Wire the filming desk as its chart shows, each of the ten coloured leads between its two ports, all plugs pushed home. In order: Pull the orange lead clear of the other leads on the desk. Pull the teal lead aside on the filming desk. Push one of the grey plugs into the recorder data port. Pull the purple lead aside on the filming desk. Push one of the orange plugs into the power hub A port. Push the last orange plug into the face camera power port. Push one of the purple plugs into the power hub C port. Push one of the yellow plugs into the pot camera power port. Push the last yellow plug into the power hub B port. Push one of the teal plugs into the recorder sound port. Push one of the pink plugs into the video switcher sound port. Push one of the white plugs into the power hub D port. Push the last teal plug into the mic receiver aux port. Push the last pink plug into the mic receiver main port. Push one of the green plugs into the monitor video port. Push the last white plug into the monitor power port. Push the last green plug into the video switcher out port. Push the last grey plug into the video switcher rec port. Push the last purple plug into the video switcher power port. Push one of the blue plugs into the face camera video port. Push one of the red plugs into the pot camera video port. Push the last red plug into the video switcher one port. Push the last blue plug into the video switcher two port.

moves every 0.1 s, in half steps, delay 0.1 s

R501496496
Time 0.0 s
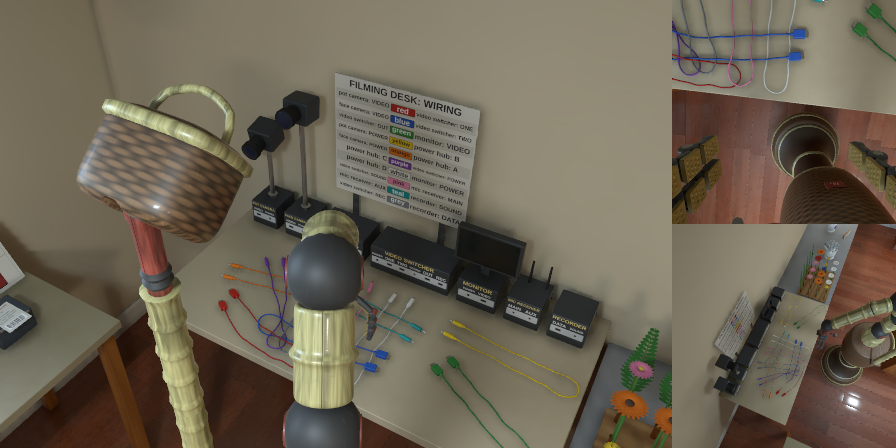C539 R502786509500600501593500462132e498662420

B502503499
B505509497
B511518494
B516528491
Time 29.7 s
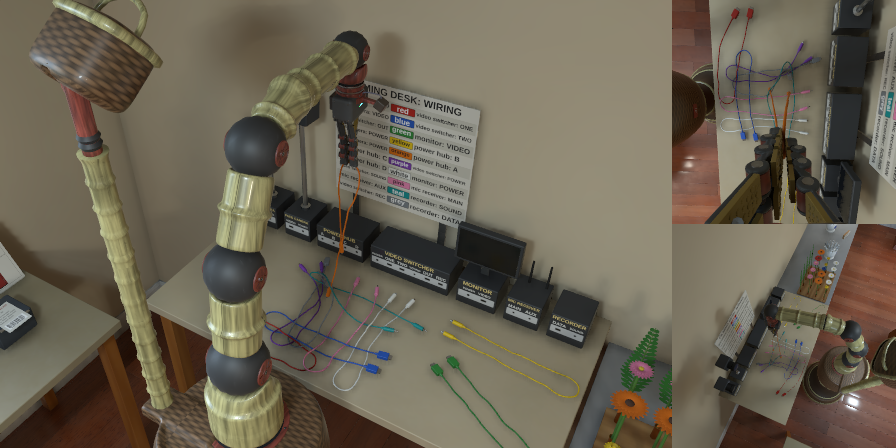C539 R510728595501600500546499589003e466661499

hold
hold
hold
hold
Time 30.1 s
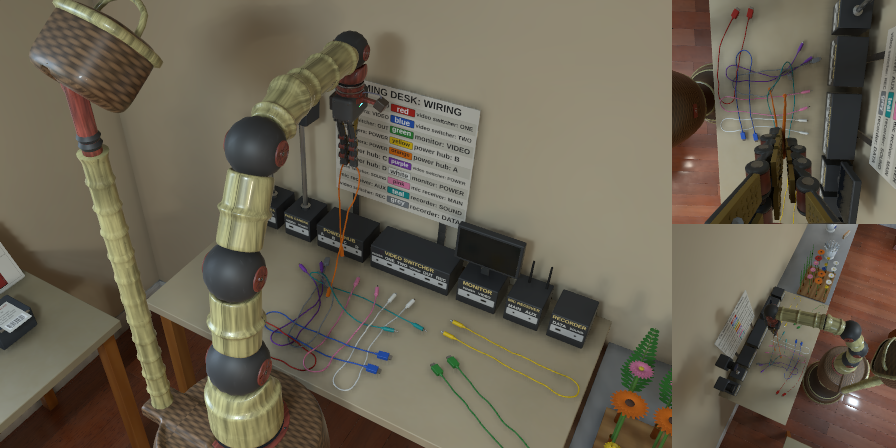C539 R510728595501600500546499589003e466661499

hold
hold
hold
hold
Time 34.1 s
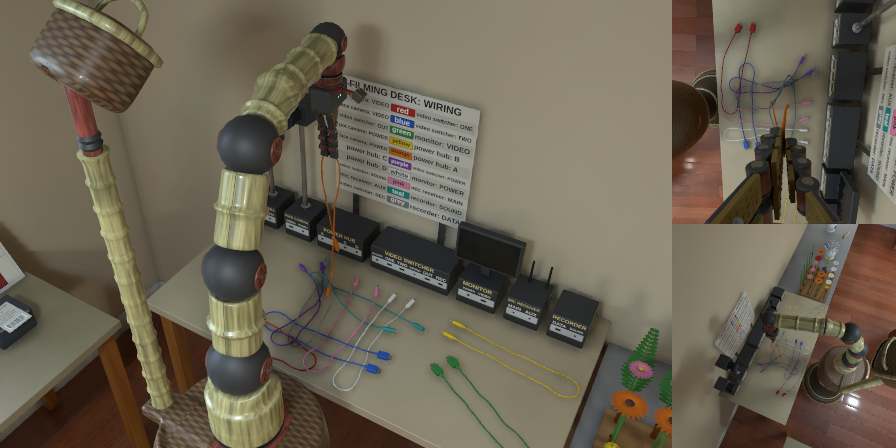C539 R492723602501600500546499589002e461661501

R401468533
R401470533
R403472531
R412472530
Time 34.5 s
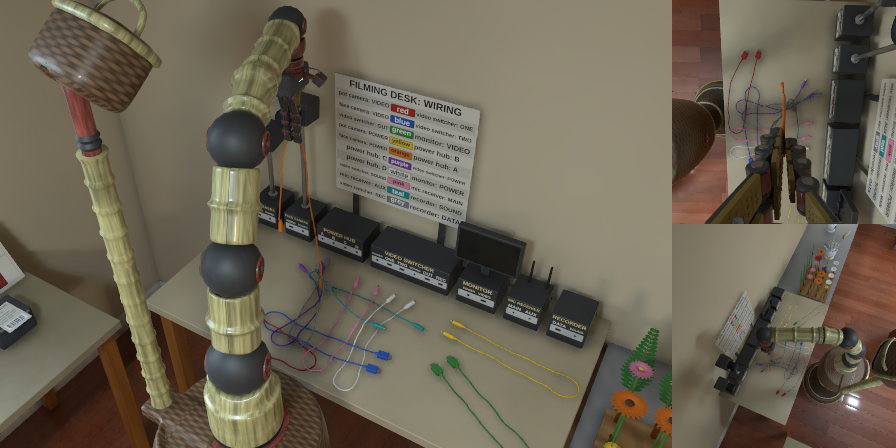C539 R470717610501600500546499589002e456663507

R434478522
R456486513
R480490502
R497494497
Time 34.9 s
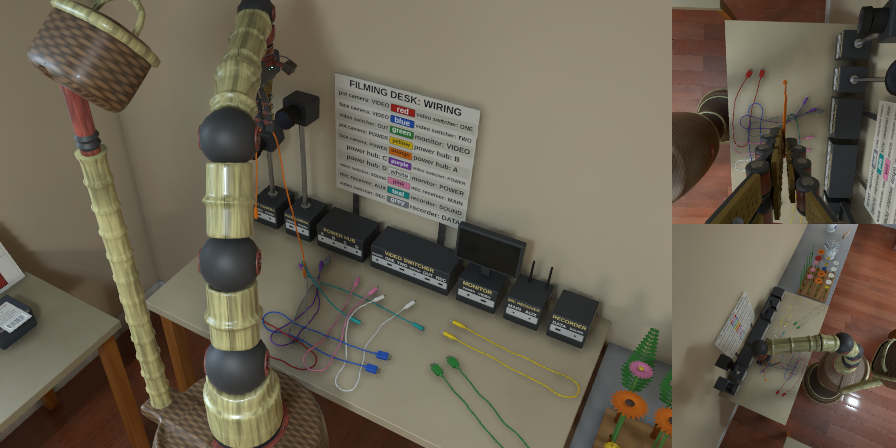C539 R456714616500600501546499589002e453664512

hold
hold
hold
hold
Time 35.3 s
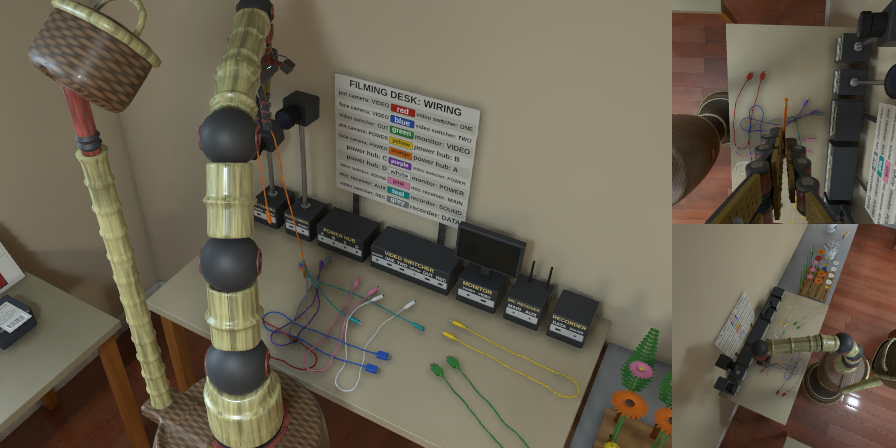C539 R457714615500600501546500589002e453664512

hold
R501496496
hold
hold
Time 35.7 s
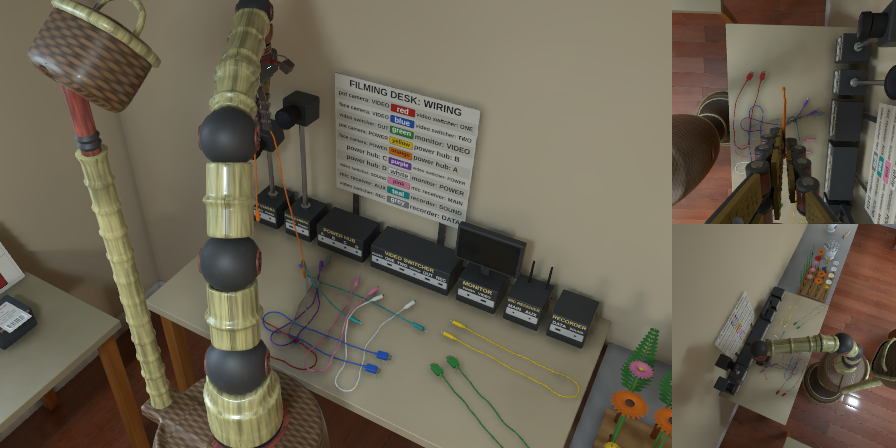C539 R456714616500600501546499589002e453664512

hold
hold
hold
hold
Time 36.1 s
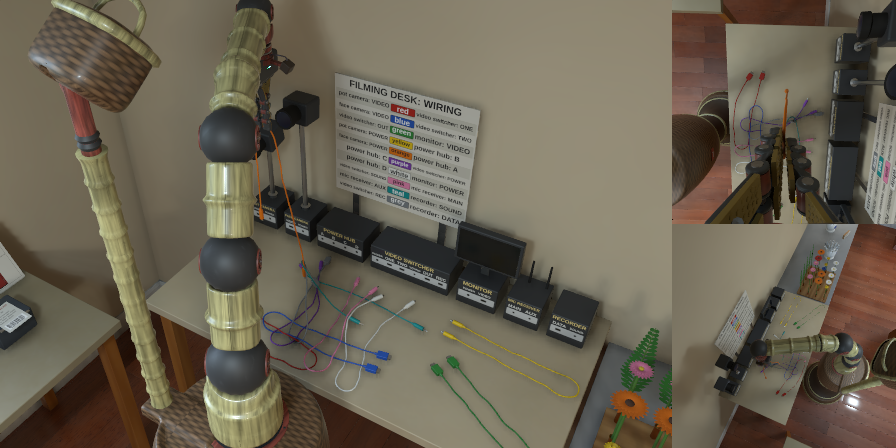C539 R456714616500600501546500589002e453664512

hold
hold
hold
hold
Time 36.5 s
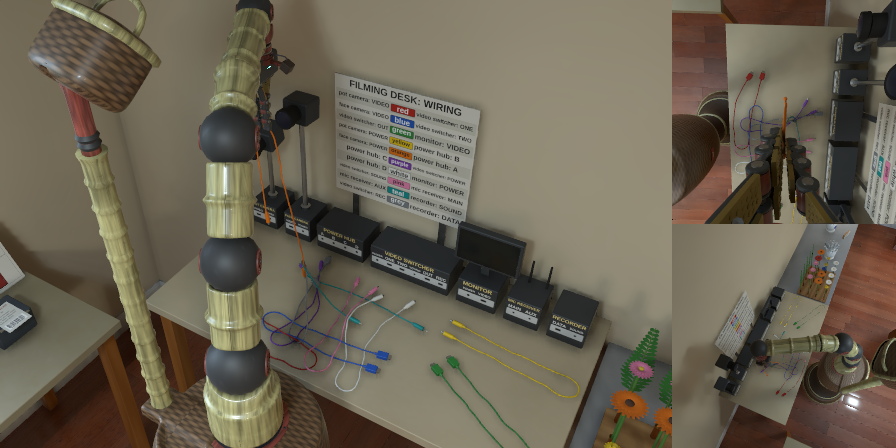C539 R456714616500600501546500589002e453664512

hold
hold
hold
hold
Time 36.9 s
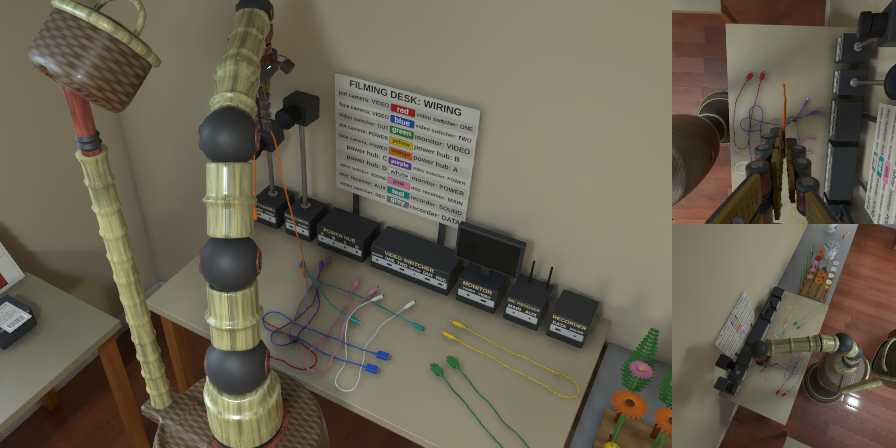C539 R456714616500600501546500589002e453664512

hold
hold
hold
hold
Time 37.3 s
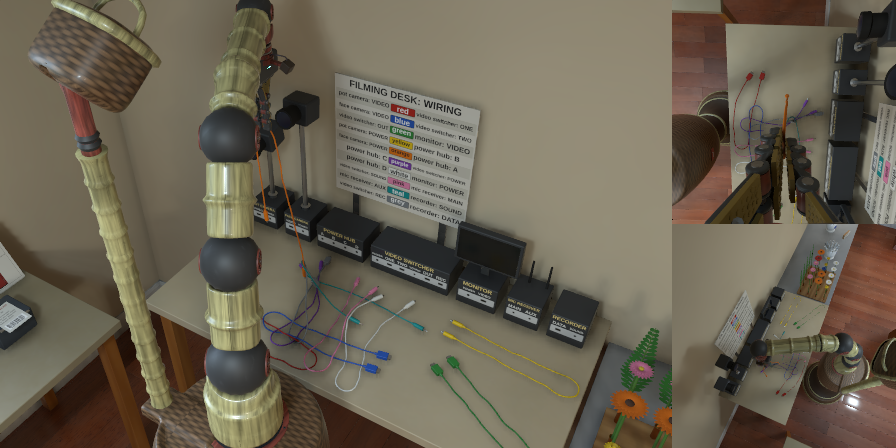C539 R456714616500600501546500589002e453664512

hold
hold
hold
hold
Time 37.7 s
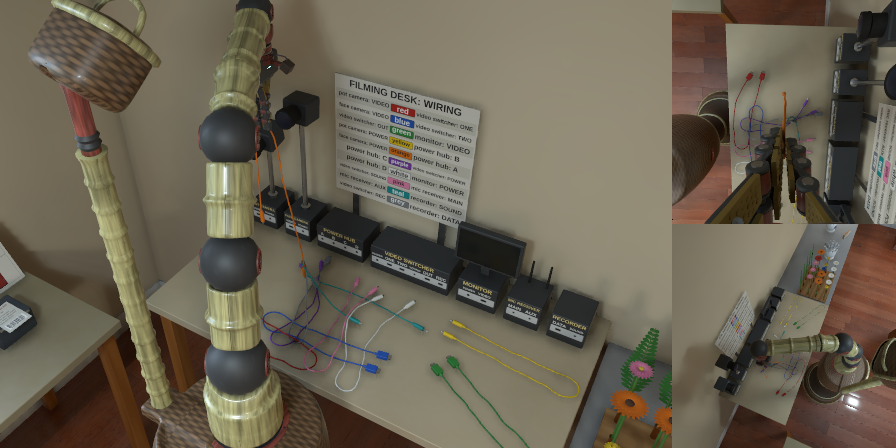C539 R456714616500600501546500589002e453664512

hold
hold
hold
hold
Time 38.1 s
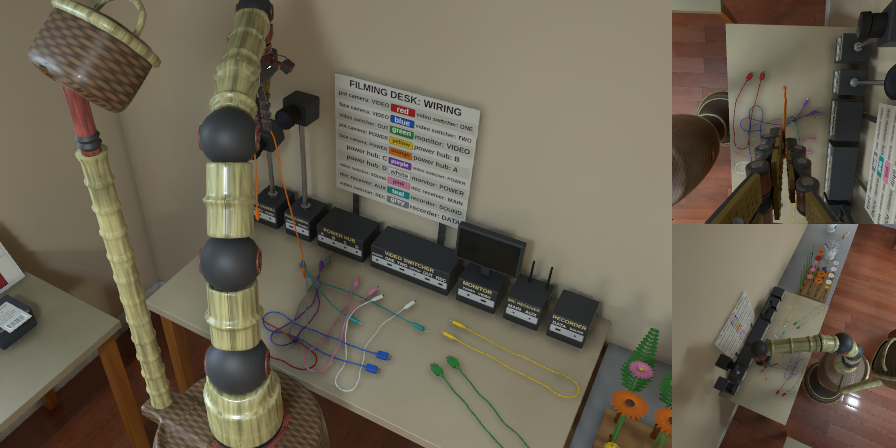C539 R456714616500600501546500589002e453664512

hold
hold
hold
hold
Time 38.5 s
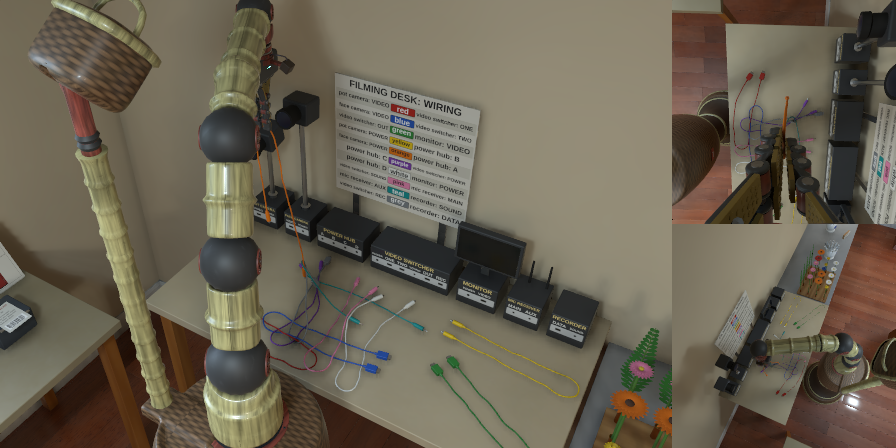C539 R456714616500600501546500589002e453664512

hold
hold
hold
hold
